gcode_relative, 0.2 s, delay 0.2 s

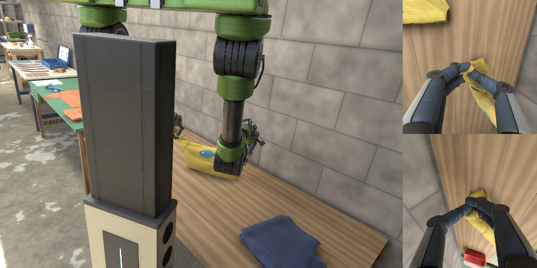R 647 -218 225, 34 0 -94, -87 37 -31, 0, tips 0 -4 141, 12 0 143, -12 8 145. L 645 220 224, 33 0 -94, 82 -50 29, 0, tips 0 5 142, 12 -5 144, -12 -5 144. Base. Camera -633 -384 850, 87 31 -39, 36 -93 7

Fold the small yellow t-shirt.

T2 G91 G1 X0.4 Y0.0 Z-0.3
